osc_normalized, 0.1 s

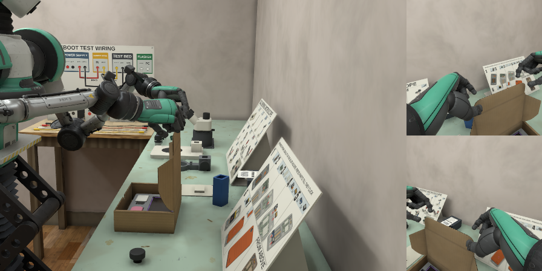R 500 -99 1059, 28 59 -76, 91 9 41, 16, tips 15 25 124, 15 69 125, 6 44 74, -10 40 66, -21 39 60. L 502 87 1060, 27 -60 -75, -90 10 -41, 16, tips 15 -25 125, 15 -68 126, 7 -43 74, -10 -40 66, -21 -39 60. Base. Camera 578 -1172 1285, 0 98 -22, 100 0 2

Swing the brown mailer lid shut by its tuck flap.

[0.012, 0.041, -0.028, 0.050, 0.031, -0.029, 0.68, 0.000, 0.000, 0.000, 0.000, 0.000, 0.000, 0.000, 0.000, 0.000, 0.000, 0.000, 0.000, 0.000, 0.000, 0.000, 0.007, -0.038, -0.027, -0.048, 0.026, 0.028, 0.67, 0.000, 0.000, 0.000, 0.000, 0.000, 0.000, 0.000, 0.000, 0.000, 0.000, 0.000, 0.000, 0.000, 0.000, 0.000, 0.000, 0.000, 0.000]
